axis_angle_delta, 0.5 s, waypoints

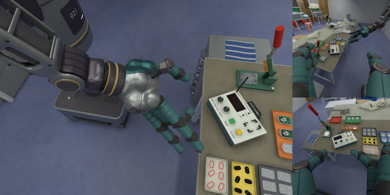R 750 -392 235, 77 25 -59, 21 -97 -14, 91, tips 0 -71 232, 37 159 211, 0 49 234, -37 159 211. L 714 82 418, 32 -90 -29, -94 -34 3, 202, tips 0 120 232, 37 -117 234, 0 -117 234, -37 -117 234. Camera 714 -661 716, -17 45 -88, 98 21 -8

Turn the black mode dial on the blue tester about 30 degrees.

right position: 10.2 4.3 -5.2; rotation: -0.14 0.66 -0.74 14.4; gripper: 5.3; thumb: 0.0 2.2 0.0; index: 0.0 0.5 -0.4; middle: 0.0 -1.6 0.0; ring: 0.0 0.5 -0.4
left position: 0.0 0.0 0.0; rotation: -0.74 -0.36 -0.56 0.2
